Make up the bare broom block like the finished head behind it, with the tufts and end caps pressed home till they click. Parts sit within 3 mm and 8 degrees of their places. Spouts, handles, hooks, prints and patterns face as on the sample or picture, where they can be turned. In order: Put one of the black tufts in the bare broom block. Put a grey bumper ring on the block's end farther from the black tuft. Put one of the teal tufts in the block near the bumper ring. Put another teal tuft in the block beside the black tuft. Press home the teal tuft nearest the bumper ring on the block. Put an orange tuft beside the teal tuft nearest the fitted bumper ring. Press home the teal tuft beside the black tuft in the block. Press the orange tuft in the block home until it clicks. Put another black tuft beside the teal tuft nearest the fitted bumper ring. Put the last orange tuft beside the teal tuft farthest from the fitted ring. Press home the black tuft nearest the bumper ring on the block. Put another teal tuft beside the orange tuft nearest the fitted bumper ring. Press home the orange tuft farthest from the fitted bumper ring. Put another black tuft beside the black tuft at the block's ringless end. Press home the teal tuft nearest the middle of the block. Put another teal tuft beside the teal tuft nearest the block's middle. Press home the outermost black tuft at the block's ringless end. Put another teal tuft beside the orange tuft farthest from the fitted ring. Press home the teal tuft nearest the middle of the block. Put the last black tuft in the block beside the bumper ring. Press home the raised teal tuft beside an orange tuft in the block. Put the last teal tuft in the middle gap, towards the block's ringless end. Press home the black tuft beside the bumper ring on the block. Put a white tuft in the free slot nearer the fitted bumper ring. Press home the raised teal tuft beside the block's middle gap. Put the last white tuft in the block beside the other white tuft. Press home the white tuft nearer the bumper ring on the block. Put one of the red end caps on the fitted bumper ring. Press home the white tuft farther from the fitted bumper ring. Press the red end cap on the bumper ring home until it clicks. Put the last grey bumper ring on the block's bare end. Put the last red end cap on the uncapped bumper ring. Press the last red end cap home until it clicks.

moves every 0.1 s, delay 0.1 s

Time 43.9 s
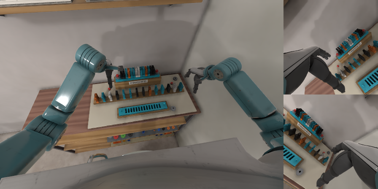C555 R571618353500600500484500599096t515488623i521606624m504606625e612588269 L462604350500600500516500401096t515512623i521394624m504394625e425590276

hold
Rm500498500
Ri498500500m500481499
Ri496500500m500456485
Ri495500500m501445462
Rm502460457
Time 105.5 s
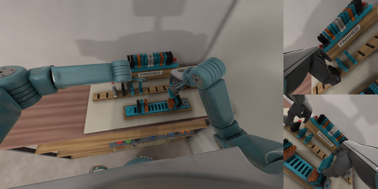C555 R539603332500600501484499599029t515517624i514576625m506545563e583604271 L483614347500600500516500401040t515491624i515416625m506456574e420554293

R499527496 L482508511
R500531500 L488508507
R500530500 L494507504
R500525500 L498505501
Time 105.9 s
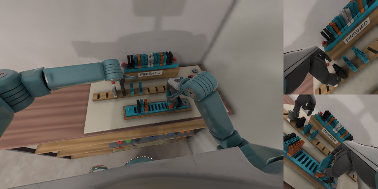C555 R538614329500600500484500599029t514517624i516576625m506545563e585606262 L475617351500600500516500401040t515491624i515416625m506456574e415556291

R501519500
R500514500 L499501500
R500510500
R500506500
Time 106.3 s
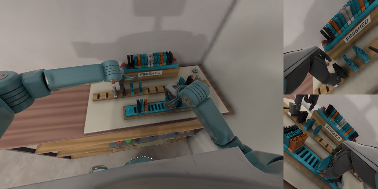C555 R538623328500600500484500599029t514517624i516576625m506545563e586607257 L474619352500600500516500401040t515491624i515416625m506456574e415556291

L500501500
hold
Rt503517497i501485497
Rt502513498i501489498 L500501500
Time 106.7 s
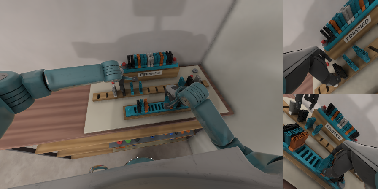C555 R538624328500600500484500599029t514516624i516576625m506545563e587607256 L474619352500600500516500401040t515491624i515416625m506456574e415556291

Rt500504500i500496500 L500506500
R500501501t499499500i500501500 L500512500t500497500i500503500e503502500
Rt499499500i500501500 L500514501t500492500i500508500
R500500500t499498500i500502500 L501513501t500499500i500501500
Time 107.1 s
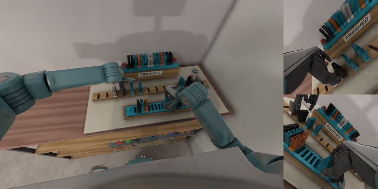C555 R538624329500600500484500599031t514515624i516577625m506545563e587607256 L474622352500600500516500401039t515490624i515416625m506456574e415557291

R500499500t500498500i500502500 L501513500t500494500i500505500m500500499
R500497500t500495500i500505500m500500502 L500510500t500489499i501510499m500500497
R500490500t501495500i500505500m500499506 L500506500t501483498i502516498
R500484501t501497500 L499504500m500500497
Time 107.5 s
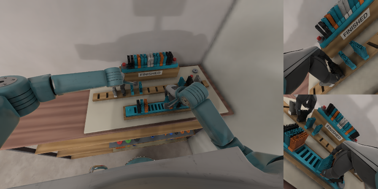C555 R538624329500600500484500599035t514512624i516580625m506545563e587607256 L474627352500600500516500401030t515484624i515423625m506456573e417560290

R499484507i499502500m500500506 Lt501484497i501516497m500500497
R497486514m500500506 Li501516497m500500497
R496493522 L500501500m500500497
R496500527m500500503 L499499500m500500497
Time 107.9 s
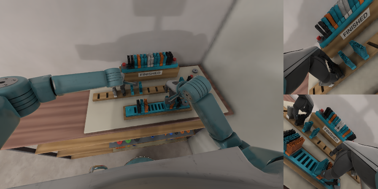C555 R537617332500600500484500599040t515509624i515584625m506544571e584606262 L474627352500600500516500401028t515483624i515424625m506456569e417560290

R497506519 L499493500
R499511506 L500486500m500500497
R500512500 L501477499
R500514499 L500472499
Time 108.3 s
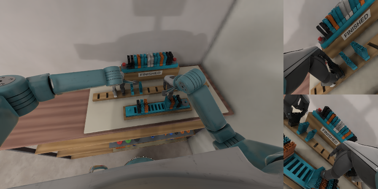C555 R536619339500600500484500599040t515509624i515584625m506544574e582605267 L474624352500600500516500401028t515483624i515424625m506456566e416559290

R500515499 L500470501m500499498e496482504
R501513498 L500470502
R501504498t501502501 L500472502
R501495498t501502501 L500475501
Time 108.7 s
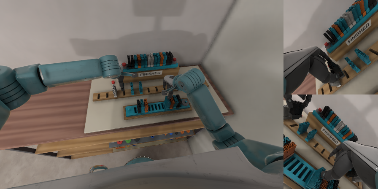C555 R536619340500600499484501599041t514508623i515584625m506544574e582605268 L474612352500600500516500401029t515483624i515424625m506455563e414552292

R500493499t501501501 L501485500
L500494500
hold
hold
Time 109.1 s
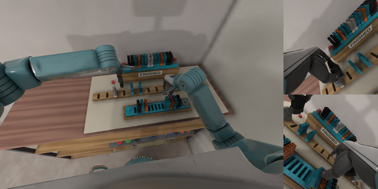C555 R536617339500600500484500599039t515510625i515584625m506544574e582605268 L474605352500600500516500401029t515483624i515424625m506455563e413549292

Rt500499500
hold
R503498502 L503498495
R507495506 L508494488
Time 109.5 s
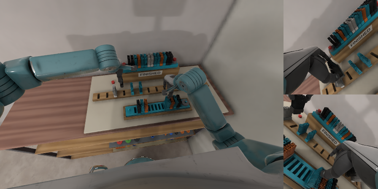C555 R536617339500600500484500599039t515509625i515584625m506544574e582605268 L474605352500600500516500401029t515483624i515424625m506455563e413549292

R512493512 L515492476
R518494517 L524495462e507498503
R523496521 L529499453e513500505
R527497525 L530501451e517504506
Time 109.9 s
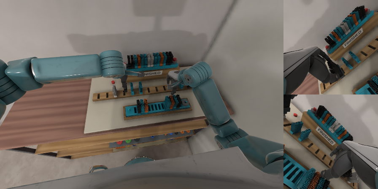C555 R542615345500600500484500599040t515509625i515584625m506544574e584604271 L482602339500600501516500401029t515483624i515424625m506455563e415548292

R529498527 L527505457
R530500528 L521510466
R529501527 L513517478
R527503525 L505524491
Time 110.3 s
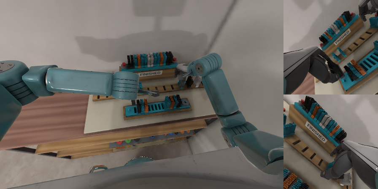C555 R554614356500600500484500599040t515509625i515584625m506544574e589599275 L492605322500600501516501401029t515483624i515424625m506455563e422552295

R524506522 L501529498
R520507519 L500531500e501513496
R515508514 L500528500
R509509508 L500522500500501500500
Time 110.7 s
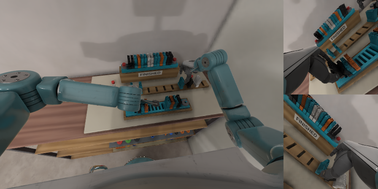C555 R564617365500600500484500599040t515509625i515584625m506544574e592596279 L493618321500600500516500401029t515483624i515424625m506455563e424558293

R504508504 L500516500
L500512501
L500508500
hold
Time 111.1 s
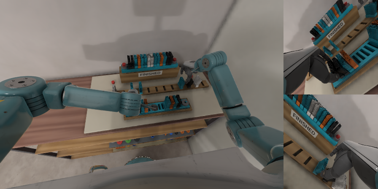C555 R566619367500600500484500599040t515509625i515584625m506544574e592596279 L493624321500600500515500401029t515483624i515424625m506455563e425562292

hold
hold
R500507500 Lt501492499i501508499
R500513500t500501500i500497500 L499502500t500499500i500500501
R500515500t500507500i500492500 Lt500501500i500499500
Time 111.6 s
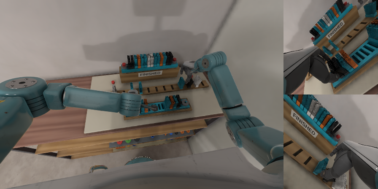C555 R566620367500600500484500599040t515509625i515584625m506544574e592596279 L493624321500600500515500401029t515483624i515424625m506455563e425563292

R500514500t500511500i500489500 L499501500t500502500i500499500
R500513500t500510500i500495500 L500499500t500502500i500498499
R500511500t500500499 L500497500t500502500i500497500
R500508500t500505499i501492499m500500498 L500490501t500505500i500494500m500501504
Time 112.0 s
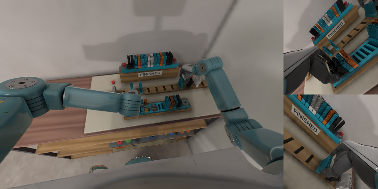C555 R566626367500600500484500599031t515515625i515577626m506544574e592597277 L493625321500600500515500401033t515486624i515421625m506455563e425563292

R500505500t501511498i502486497m500500497 L500484502i500496500m500501506
Rt501514498i502485497m500500497 L499482507m500500506e499488504
Rt501516498i502484497m500500497 L498485514m500500506e498487504
R500500500m500500497 L496493522m500500505e498491503
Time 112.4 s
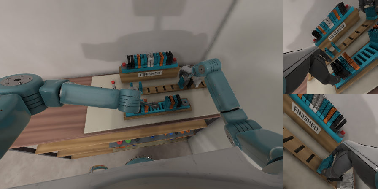C555 R566628367500600500484500599029t515515624i515575625m506544571e591598277 L493619322500600500515500401039t515490624i515416625m506456568e424559293

R500498500m500500497 L496500526m500501504e499496501
R500492500m500500497 L497506518e501501500
R500485500 L499510506
R500477499m500500497 L500513500m500500501
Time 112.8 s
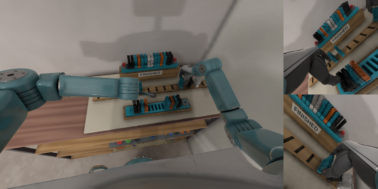C555 R566626367500600500484500599029t515515624i516575625m506544568e591597277 L491618331500600500515500401039t515491624i515416625m506457573e424557294

R500471500 L500514500
R500470501m500500497 L499514499t501499501
R500470502 L498512498t502498501
R500472501 L498503498t503497501
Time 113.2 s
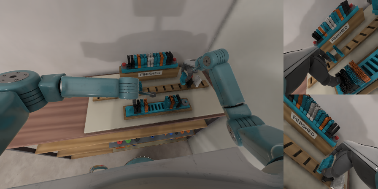C555 R566615367500600500484500599029t515515624i516575625m506544564e593595281 L492619332501600499515499401041t513493623i515416625m506457574e424558294

R500476501m500501499 L499494498t503497501
R500486500 L500492499
R500495500 Lt500500501
R500499500 Lt499501500
